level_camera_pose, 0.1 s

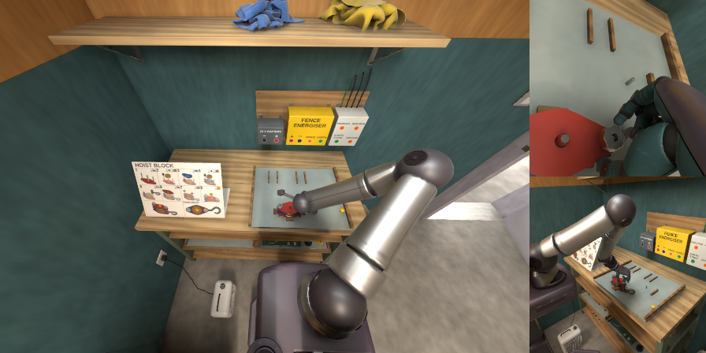R 183 776 440, 0 100 0, 49 1 87, 25, tips 15 19 125, 15 74 126, 6 43 73, -10 41 66, -22 39 59. Base. Camera 866, 0 78 63, 100 0 0
R546694360500600500549501587025t500500500i500500500m500500500r500500500l500500500 B500500500

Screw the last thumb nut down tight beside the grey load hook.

R546694360500600500488500599025
